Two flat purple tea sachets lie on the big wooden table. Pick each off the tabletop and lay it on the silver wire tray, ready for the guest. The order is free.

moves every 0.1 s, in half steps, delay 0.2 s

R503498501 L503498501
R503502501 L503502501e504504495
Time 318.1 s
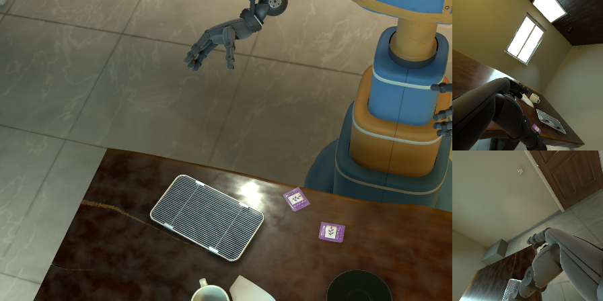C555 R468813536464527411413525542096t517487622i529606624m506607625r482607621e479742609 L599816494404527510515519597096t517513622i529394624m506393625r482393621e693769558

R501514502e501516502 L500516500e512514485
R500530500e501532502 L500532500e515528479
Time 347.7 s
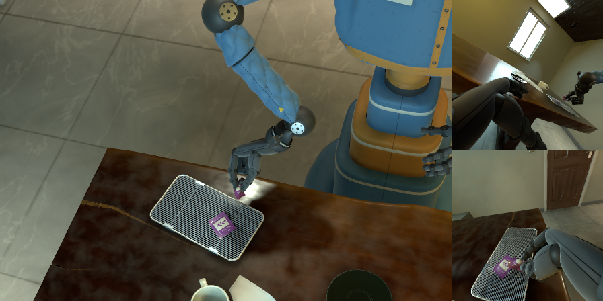C555 R480850469471573439421518559000t517538623i524555624m506544567r487542559e481761524 L599859494404527510515519597096t517513622i529394623m506393625r482393621e702808542

R406528498497506502500
R426534499498506501500
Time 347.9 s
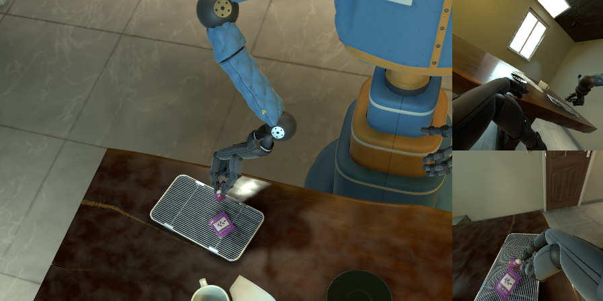C555 R468852468468572439423518561000t517539623i524555624m506544567r487542559e478760527 L599859494404527510515519597096t517513622i529394623m506393625r482393621e702808542

R449536502498506501500
R472530501
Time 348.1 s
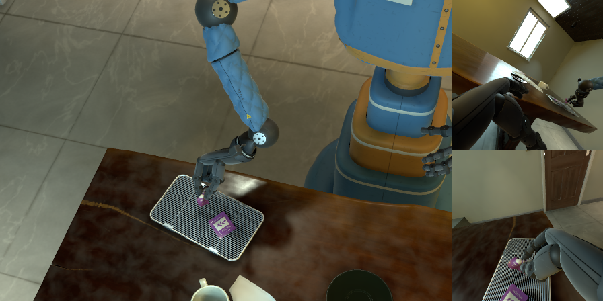C555 R458855468466572439424518562000t517539623i524555624m506544567r487542559e477762529 L599859494404527510515519597096t517513622i529394623m506393625r482393621e702808542

R487522501r500500501
R497510502t500499500i500500501m500500502r500499502
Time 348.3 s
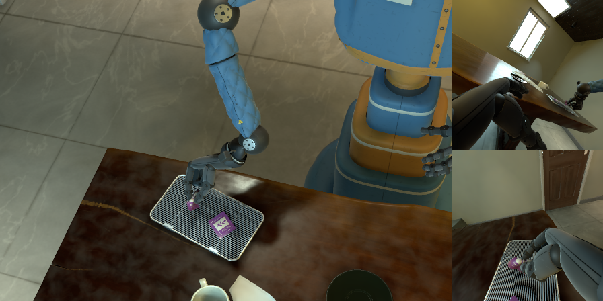C555 R453860468465571439425518564000t517539623i524555624m506544567r487542559e478765529 L599859494404527510515519597096t517513622i529394623m506393625r482393621e702808542

R501500502t500495500i500505501m500500505r500499505
Rt500491501i501508501m500500506r500500506
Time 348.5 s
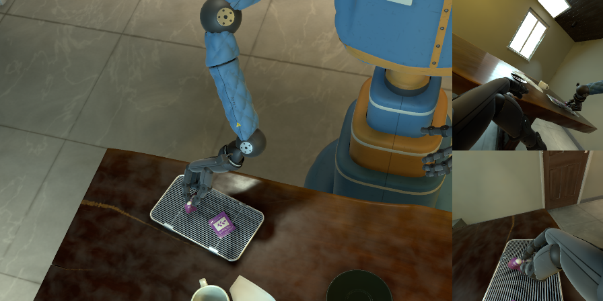C555 R452862468465571439425518564000t517539623i524555624m506544567r487542559e479768529 L599859494404527510515519597096t517513622i529394623m506393625r482393621e702808542

Rm500500506r500499505
hold
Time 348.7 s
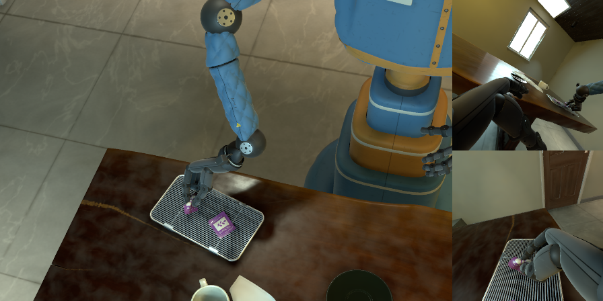C555 R452862468465571439425518564000t517536623i524557625m506544570r487541562e479768529 L599859494404527510515519597096t517513622i529394623m506393625r482393621e702808542

Rt500498500i500502500
Rr500500501
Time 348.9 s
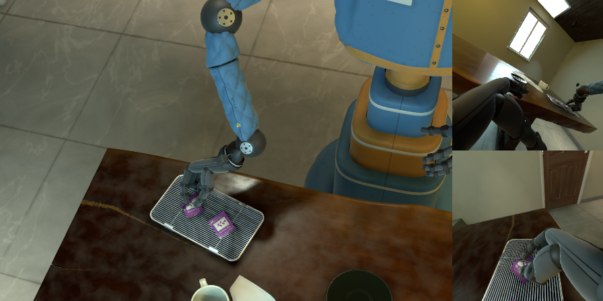C555 R452862468465571439425518564006t517531624i525562625m506544574r487540566e479768529 L599859494404527510515519597096t517513622i529394623m506393625r482393621e702808542

hold
hold
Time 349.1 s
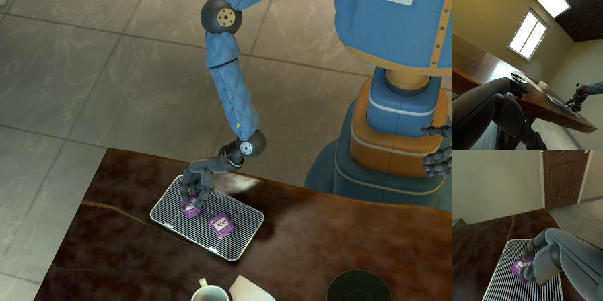C555 R452862468465571439425518564007t517530624i525563625m506544575r487540566e479768529 L599859494404527510515519597096t517513622i529394623m506393625r482393621e702808542

hold
hold
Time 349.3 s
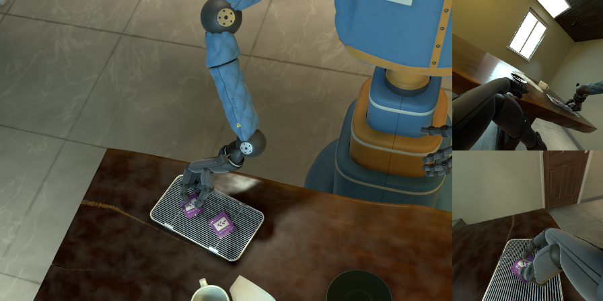C555 R452862468465571439425518564008t517530624i525563625m506544575r487540567e479768529 L599859494404527510515519597096t517513622i529394623m506393625r482393621e702808542

hold
hold
hold
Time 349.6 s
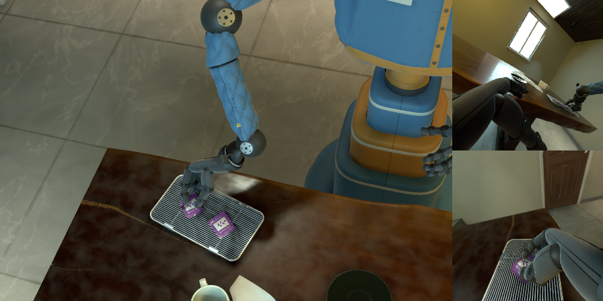C555 R452862468465571439425518564008t517530624i525563625m506544575r487540567e479768529 L599859494404527510515519597096t517513622i529394623m506393625r482393621e702808542

R507478507t500494500i500505500
R512456516t500489500i501511500
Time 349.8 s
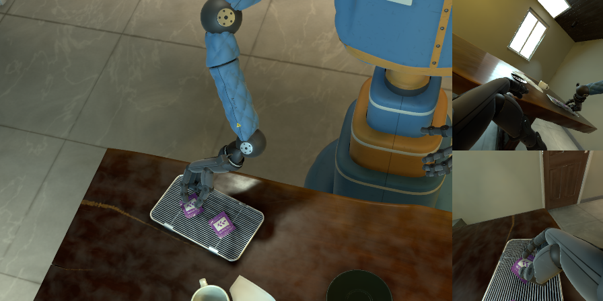C555 R452862468465571439425518564008t517530624i525563625m506544575r487540567e479768529 L599859494404527510515519597096t517513622i529394623m506393625r482393621e702808542

R516434525t500489500i501511500e467448519
R520420532
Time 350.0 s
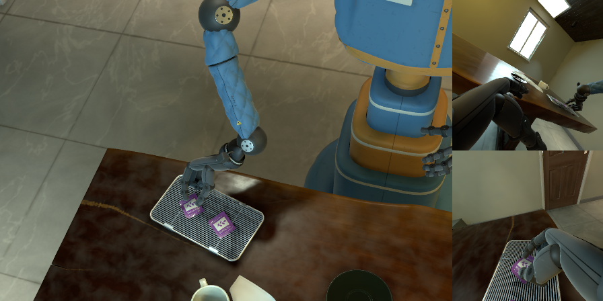C555 R453859469465571439425518564012t517527624i525566625m506544575r487540567e478767530 L599859494404527510515519597096t517513622i529394623m506393625r482393621e702808542

R525414536
R525416536
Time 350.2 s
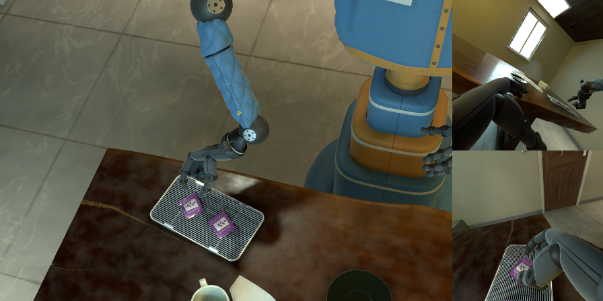C555 R455851472465571439425518564023t517520624i526573625m506544575r487540567e475761532 L599859494404527510515519597096t517513622i529394623m506393625r482393621e702808542

R522426531
R519440526
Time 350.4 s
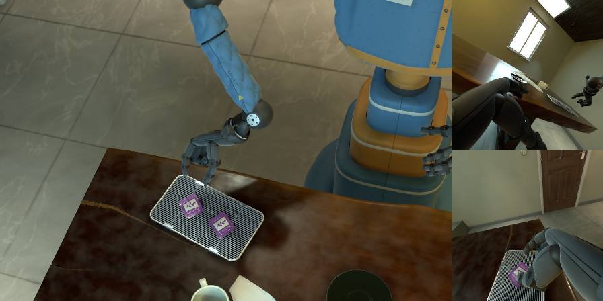C555 R458842476465571439425518564025t517518624i526575625m506544575r487540567e470755536 L599859494404527510515519597096t517513622i529394623m506393625r482393621e702808542

R511464514
R503486505
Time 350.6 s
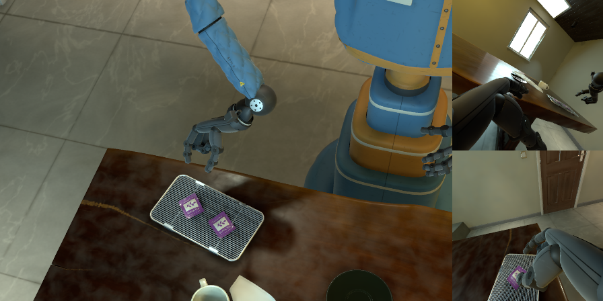C555 R460835479465571439425518564025t517518624i526575625m506544575r487540567e467750540 L599859494404527510515519597096t517513622i529394623m506393625r482393621e702808542

hold
hold
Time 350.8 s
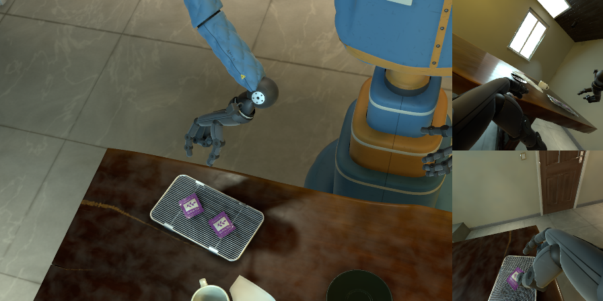C555 R461832480465571439425518564026t517518624i526575625m506544575r487540567e466747542 L599859494404527510515519597096t517513622i529394623m506393625r482393621e702808542

hold
hold
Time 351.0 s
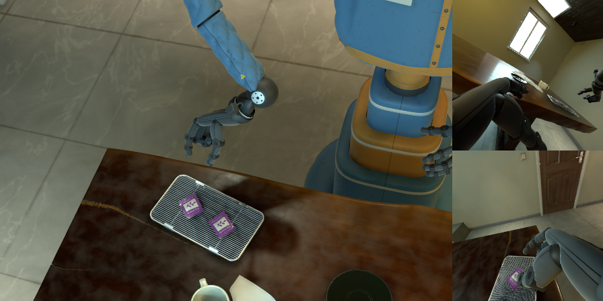C555 R460832480465571439425518564026t517518624i526575625m506544575r487540567e466747542 L599859494404527510515519597096t517513622i529394623m506393625r482393621e702808542

hold
hold
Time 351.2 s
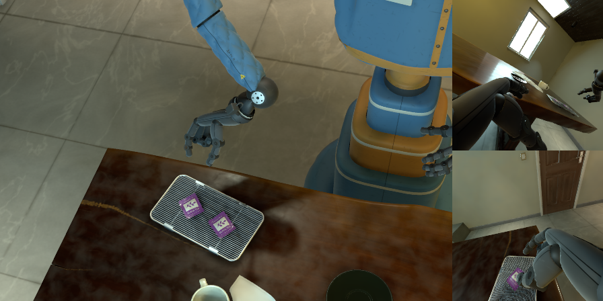C555 R460832480465571439425518564026t517518624i526575625m506544575r487540567e466747542 L599859494404527510515519597096t517513622i529394623m506393625r482393621e702808542

hold
hold
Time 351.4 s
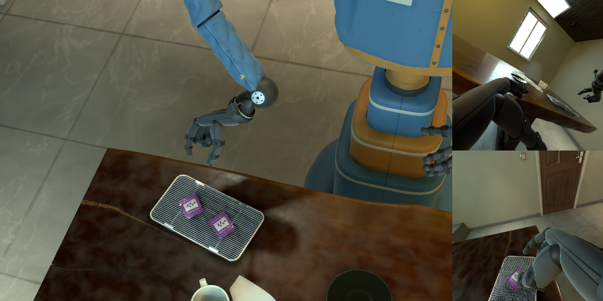C555 R460832480465571439425518564026t517518624i526575625m506544575r487540567e466747542 L599859494404527510515519597096t517513622i529394623m506393625r482393621e702808542

hold
hold
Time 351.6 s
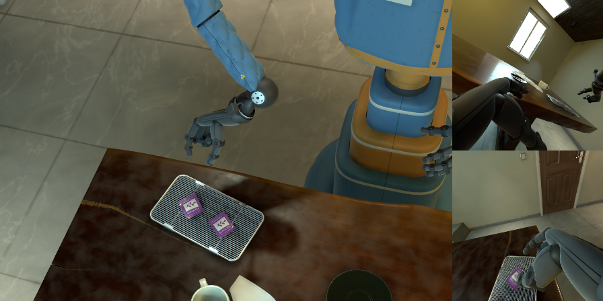C555 R460832480465571439425518564026t517518624i526575625m506544575r487540567e466747542 L599859494404527510515519597096t517513622i529394623m506393625r482393621e702808542

done
